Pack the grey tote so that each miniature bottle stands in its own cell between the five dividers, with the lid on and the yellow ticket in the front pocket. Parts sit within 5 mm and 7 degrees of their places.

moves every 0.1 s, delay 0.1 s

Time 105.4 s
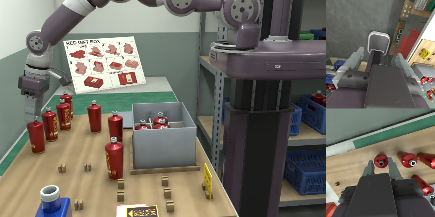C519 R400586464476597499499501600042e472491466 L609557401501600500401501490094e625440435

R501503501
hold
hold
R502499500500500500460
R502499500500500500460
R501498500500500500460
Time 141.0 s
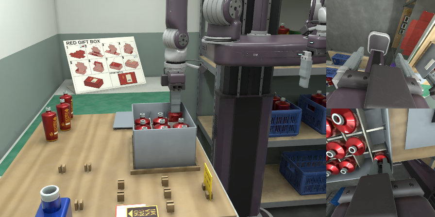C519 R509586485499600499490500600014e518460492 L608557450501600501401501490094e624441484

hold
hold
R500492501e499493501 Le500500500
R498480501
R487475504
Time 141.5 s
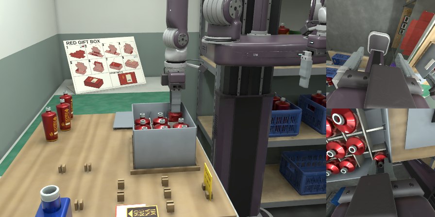C519 R509585485499600499490501599021e519459493 L608557450500600501401501490094e624441484

R468479509500500501500
R453487513500501502520
R446495515500501503500
R445499515500501503500
R444499515500501504500
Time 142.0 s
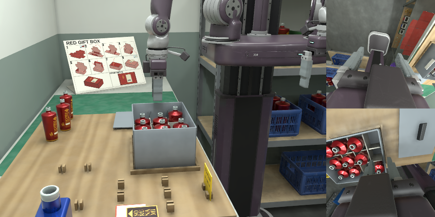C519 R491577489497600498491502600041e514454500 L608557450500600501401500490094e624441484

R444498515500501504500
R445499515500501504500
R445499515501501504500
R444499515501501504500
R443499515501502504500
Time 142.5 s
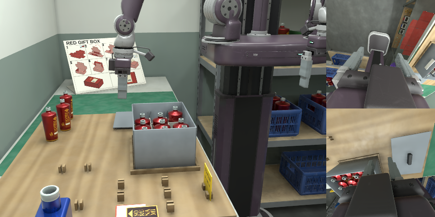C519 R462577496492600497492502600041e501459506 L608557450500600500401500490094e625440484

R444499515500502504500
R444499515500501504500
R445499515501501504500
R445499515501501504500
R444499515501501504500
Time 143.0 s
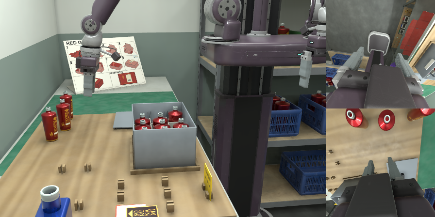C519 R432576503487599498495502600041e488470510 L608557450500600500401500490094e625440484

R450499514501501504500
R460499511
R474499508500501503500
R488499504
hold
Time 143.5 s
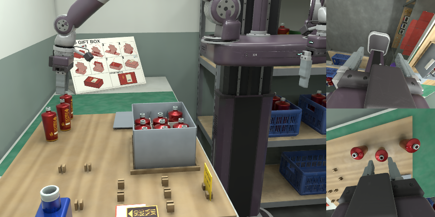C519 R408577509483599498496501600041e478484513 L608557450500600500401501490094e625440484

hold
hold
hold
hold
hold
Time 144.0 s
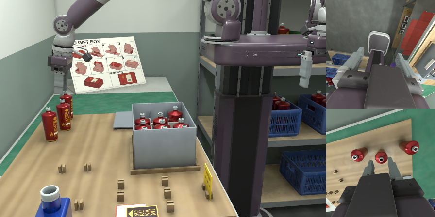C519 R408576509482598499496501600041e478484513 L608557450501600500401501490094e625440484

R502507500
R502515500
R501519500
R501518501
R501514501
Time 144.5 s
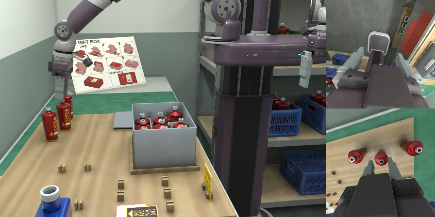C519 R408582509482598499496501600041e477488513 L608557450500600500401501490094e625440484

R501509501
R501504500
hold
hold
R501498500500500500460
